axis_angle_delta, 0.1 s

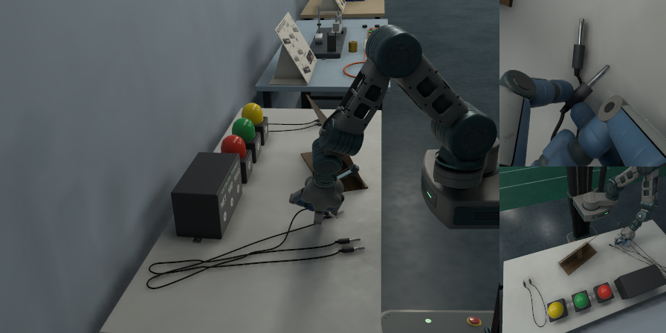R 451 58 42, 5 -46 -89, 21 87 -44, 4, tips 0 -26 156, -24 0 99, 0 -3 145, -21 0 125. Base. Camera 486 1364 833, 10 -89 -44, -99 -8 -6

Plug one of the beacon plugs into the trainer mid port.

position: 1.8 -0.3 0.3; rotation: 0.20 -0.53 -0.82 14.6; gripper: 0.0; thumb: 0.0 1.6 -0.7; index: 0.0 0.0 0.0; middle: 0.0 -1.2 -0.9; ring: 0.1 0.0 0.0
base: 0.0 0.0 0.0
